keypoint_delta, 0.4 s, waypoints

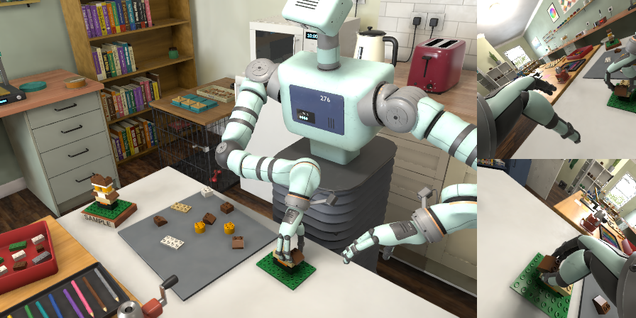R 111 673 724, 13 98 -14, -71 -1 -71, 32, tips 14 17 105, 18 61 106, 3 62 105. L 232 538 568, -35 91 20, 92 30 26, 81, tips 13 10 103, 18 -89 104, 3 -90 105. Base. Camera 739, -2 48 88, 100 5 0

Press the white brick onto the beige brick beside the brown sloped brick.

R481480526512499518492499486t499491500i500510500m500509500 L500500500t500500500i500500500m500500500 B500500500
